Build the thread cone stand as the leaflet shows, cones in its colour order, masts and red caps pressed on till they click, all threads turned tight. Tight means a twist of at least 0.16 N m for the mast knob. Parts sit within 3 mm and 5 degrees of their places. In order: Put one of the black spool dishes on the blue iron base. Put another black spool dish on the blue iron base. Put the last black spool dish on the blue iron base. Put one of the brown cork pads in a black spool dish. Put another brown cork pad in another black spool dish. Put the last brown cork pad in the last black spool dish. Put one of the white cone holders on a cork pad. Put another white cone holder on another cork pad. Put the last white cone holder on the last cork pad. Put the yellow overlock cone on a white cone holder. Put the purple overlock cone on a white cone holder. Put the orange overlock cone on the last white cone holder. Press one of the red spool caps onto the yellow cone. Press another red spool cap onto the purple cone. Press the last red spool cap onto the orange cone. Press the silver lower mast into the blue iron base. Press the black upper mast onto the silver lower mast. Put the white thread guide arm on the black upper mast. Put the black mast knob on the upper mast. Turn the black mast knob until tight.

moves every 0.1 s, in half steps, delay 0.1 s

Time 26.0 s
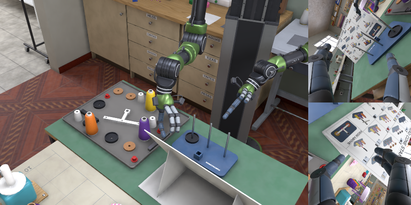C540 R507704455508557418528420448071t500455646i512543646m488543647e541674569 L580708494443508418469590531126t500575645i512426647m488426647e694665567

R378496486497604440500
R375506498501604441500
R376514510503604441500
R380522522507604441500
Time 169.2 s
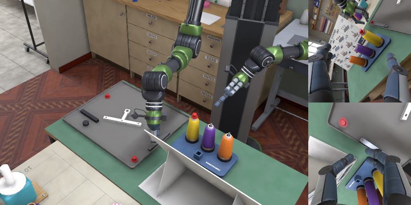C540 R490724459502600509512491599028t500477645i512522646m488522646e530666549 L569701501433529432486586549126t500575645i512426647m488426647e688668564

R415560463498522502500
R447544476498514502500
R475526491
hold
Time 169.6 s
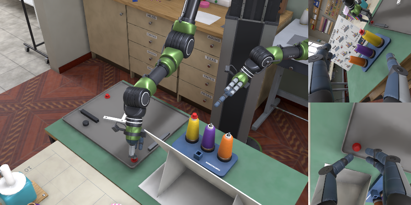C540 R479733454502600509522491597028t500477645i512522646m488522646e523660541 L568701501433529432486586549126t500575645i512426647m488426647e688668564

hold
hold
hold
hold
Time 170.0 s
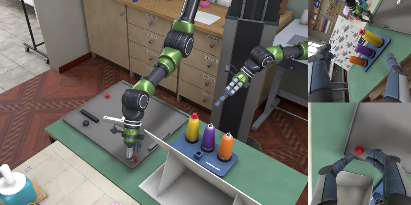C540 R478733454502600508522492597028t500477645i512522646m488522646e523660541 L569701501433529432486586549126t500575645i512426647m488426647e688668564

hold
hold
R502496500
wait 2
R502504502
R502510502
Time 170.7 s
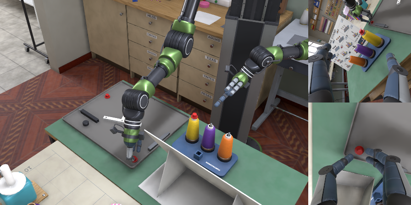C540 R479733454502600508522492597028t500477645i512522646m488522646e523660541 L569701501433529432486586549126t500575645i512426647m488426647e688668564

R500520502
R500524502
R500524502
R500520504
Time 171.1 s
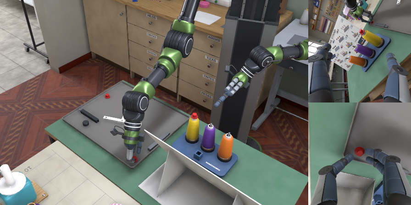C540 R479737454502600508522492597028t500477645i512522646m488522646e523659540 L569701501433529432486586549126t500575645i512426647m488426647e688668564

hold
R500504502
hold
hold
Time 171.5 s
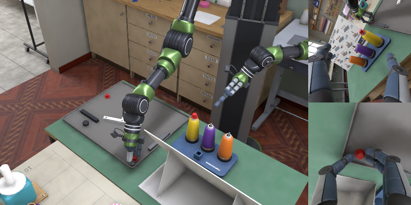C540 R478739454502600508522492597028t500477645i512521646m488522646e522659540 L569701501433529432486586549126t500575645i512426647m488426647e688668564

hold
R502498502500498500500t500503500i500496500m500496500
R502498502500496500500
Rt500503500i500496500
Rt500503500i500496500m500496500
R500498502t500503500i500496500m500496500
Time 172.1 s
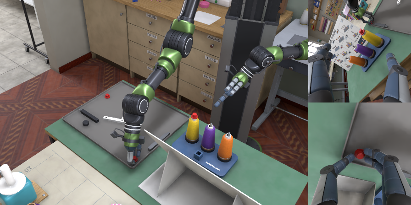C540 R479739454502600508521492598019t500481645i512517646m488517646e522659539 L569701501433529432486586549126t500575645i512426647m488426647e688668564

Rt500503500i500496500m500496500
Rt500503500i500496500m500496500
R500496502t500503500i500496500m500496500
R500486502t500503500i500496500m500496500
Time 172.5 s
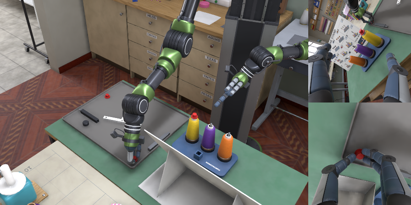C540 R478739454502600508521492598012t500484645i512513646m488513646e522659539 L569701501433529432486586549126t500575645i512426647m488426647e688668564

R500470502t500503500
R502446502t500499500i500499500m500501500
R502426502t500504498i500496498m500497498
R502412502t500510496i500492497m500493497
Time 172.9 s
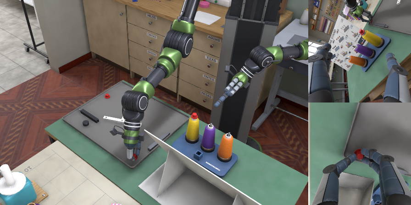C540 R479730454502600508521492598009t500485645i512511646m488511646e523660541 L569701501433529432486586549126t500575645i512426647m488426647e688668564

R502404502t500513495i500490496m500491497
R500402502
R502404502502498500500m500491497
R508406503502496500500i500491496
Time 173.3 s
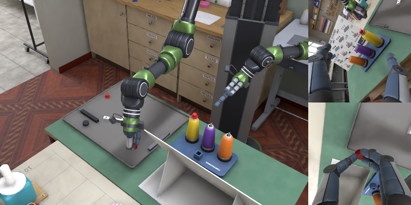C540 R479716454501600508520492598006t500487644i512510646m488511646e524661542 L569701501433529432486586549126t500575645i512426647m488426647e688668564

R521412506502490500500
R556428512500476500500
R593446520500458500500
R630462528500442500500
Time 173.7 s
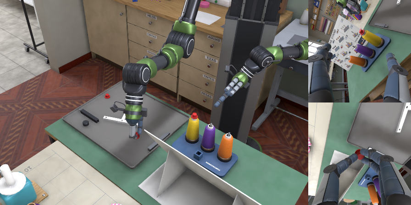C540 R485704455500600508509492599006t500487644i512510646m488510646e527663544 L568701501433529432486586549126t500575645i512426647m488426647e688668564

R652470531502430498500
R663476534502424498500
R667478536502422498500
R667480536500420498500
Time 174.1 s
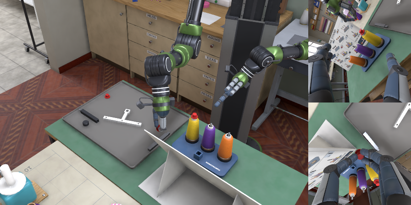C540 R511700460497600508470491595006t500487644i512510646m488510646e536667550 L569701501433528432486586549126t500575645i512426647m488426647e688668564

R667480536500420498500
R667480536502420498500
R663482534502424498500
R646494532502432498500
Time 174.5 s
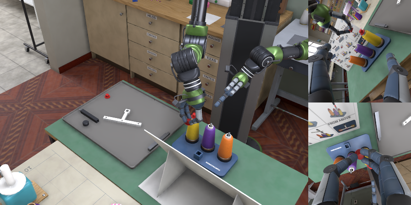C540 R537696465493600506432491572006t500487644i512510646m488510646e543670554 L569701501433528432486586549126t500575645i512426647m488426647e688668564

R624510526500444498500
R585522519500462498500
R547526511500478498500
R519520506
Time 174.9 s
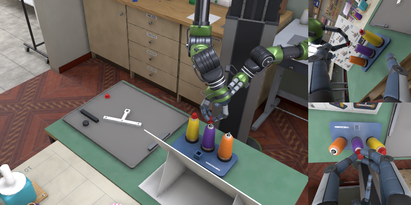C540 R554699469492600504415491552006t500487644i512510646m488510646e548671557 L569701501433528432486586549126t500575645i512426647m488426647e688668564

hold
hold
hold
Rm500490495
hold
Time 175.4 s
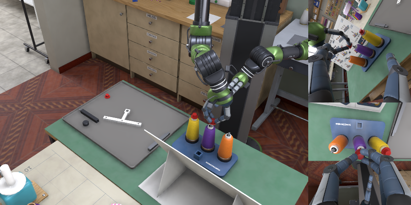C540 R555700469493600504415492551006t500487644i512510646m488510646e548671557 L569701501433529432486586549126t500575645i512426647m488426647e688668564

hold
R498500504
R496502504t500508497i500492497m500493497
R495508507t500506498i500494498m500494498
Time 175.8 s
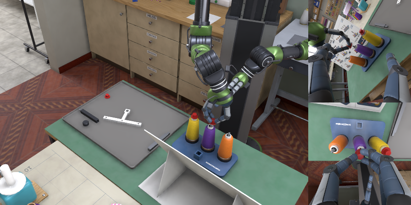C540 R554700469493600504415492551006t500487644i512510646m488510645e548671557 L569701501433529432486586549126t500575645i512426647m488426647e688668564

R494512505
R496520504
R498524502
R500526502
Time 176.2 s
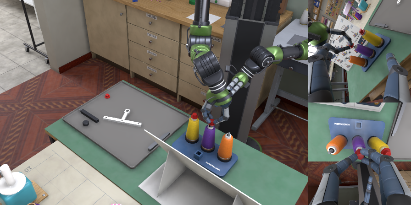C540 R554703469493600504415492551006t500487644i512510646m488510646e547672558 L569701501433529432486586549126t500575645i512426647m488426647e688668564

R500524502
R500518502
R500516504t500507497i500492497m500492497
Rt500508497m500491497
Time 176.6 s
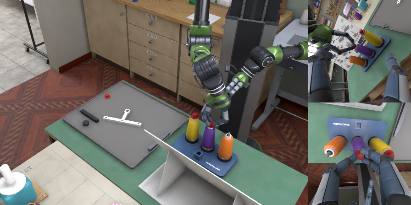C540 R554705469493600504415492551006t500487644i512510646m488510646e548672559 L569701501433528432486586549126t500575645i512426647m488426647e688668564

Rt500509496i500491496m500490496
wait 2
R500508502
R500502502
R500496502
R500492502
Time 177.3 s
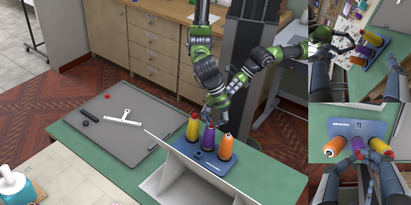C540 R554705469493600504415492551006t500487644i512509645m488510645e547672559 L569701501433528432486586549126t500575645i512426647m488426647e688668564

R500492502
hold
hold
hold
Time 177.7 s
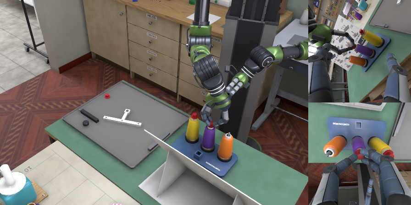C540 R554705469493600504415492551006t500487644i512510646m488510646e547672559 L569701501433529432486586549126t500575645i512426647m488426647e688668564

R500494502498498500500t500507498i500494498m500493497
R500494502498496500500t500502499i500498499m500498499
R500492502t500499500i500501500m500501500
R500490502500496500500t500498500i500502500m500502500
R500478502t500497500i500503500m500503500
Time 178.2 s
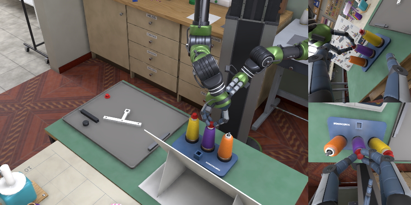C540 R554704469493600503414492550010t500485644i512511646m488512646e547672559 L569701501433529432486586549126t500575645i512426647m488426647e688668564

R498464504500500500500t500496500i500504500m500504500
R491446509500504500500t500494500i500509500m500508500
R476438519500510500500t500495501m500508501
R444454542500524500500t500496501i500506500
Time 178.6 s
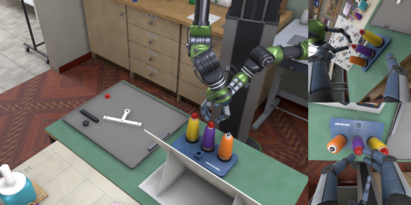C540 R552697470493600503414492551022t500480644i512518646m488518646e547671558 L569701501433529432486586549126t500575645i512426647m488426647e688668564

R413484566502538500500
R387512585502552500500i500502501
R374526595502558500500m500501500
R368532599500564500500
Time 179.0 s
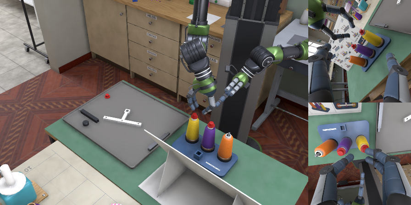C540 R536696482495600505430492571027t500478645i512522647m488521647e545674568 L569701501432528432486586549126t500575645i512426647m488426647e688668564

R366534600500566502500
R366536600500568502500
R366536600502570502500
R366536600502570502500
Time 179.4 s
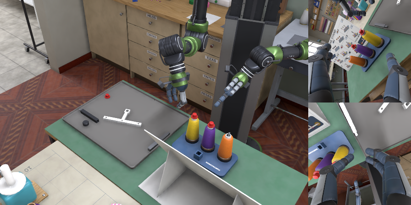C540 R512703500498600507466492594027t500478645i512522647m488522647e547676582 L569701501433529432486586549126t500575645i512426647m488426647e688668564

R366536600502572502500
R366536600500572502500
R364536600500572502500
R366538601502572502500
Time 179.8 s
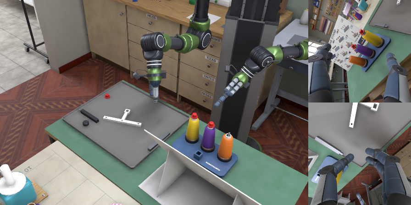C540 R490709516502600507505492600027t500478645i512522647m488522647e550676587 L569701501433529432486586549126t500575645i512426647m488426647e688668564

R364536602502572504500
R364536600502572504500
R364536600502570504500
R364536600502568502500
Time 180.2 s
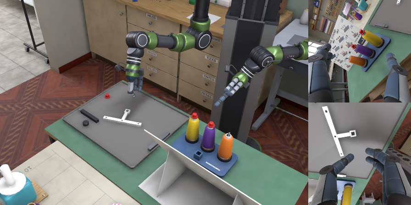C540 R468715533505600507544491589027t500478645i512522647m488522647e548676586 L569701501433529432486586549126t500575645i512426647m488426647e688668564

R364536600502566502500
R364536600502564502500
R370540597502560502500
R389554583502550502500
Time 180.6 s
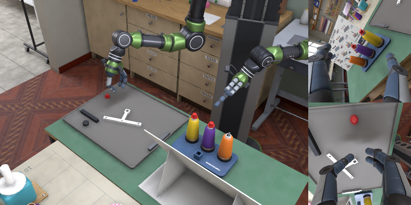C540 R449720547507600506570491571027t500478645i512522647m488522647e539675583 L568701501433529432486586549126t500575645i512426647m488426647e688668564

R413566564500538502500
R446568540500524504500
R474558521
R491536507
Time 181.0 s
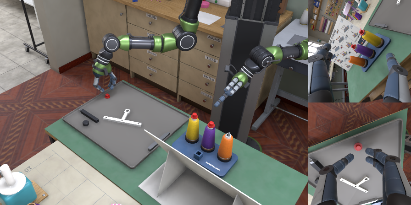C540 R438731556508600505581491557027t500478645i512522647m488522647e532674583 L568701501433529432487586549126t500575645i512426647m488426647e688668564

hold
R502504500
R502500500
hold
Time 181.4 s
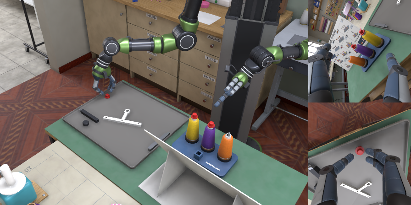C540 R438733556507600505582492557027t500478645i512522647m488522647e532674583 L568701501433529432486586549126t500575645i512426647m488426647e688668564

hold
R502504500
R502510500
R502520500
R500526500
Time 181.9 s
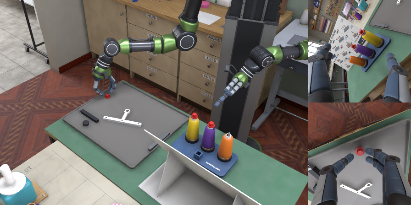C540 R438735556507600505582492557027t500478645i512522647m488522647e532674583 L568701501433529432486586549126t500575645i512426647m488426647e688668564

R500526500
R500520500500500500500
R502512500
hold
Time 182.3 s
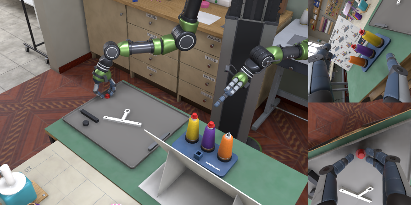C540 R437739555507600505582492557027t500478645i512522647m488522647e532674583 L568701501433529432486586549126t500575645i512426647m488426647e688668564

hold
hold
R502498502500498500500t500503501i500495500m500495500
R502498502500496500500t500504501i500494500
Rt500505500i500494500m500495500
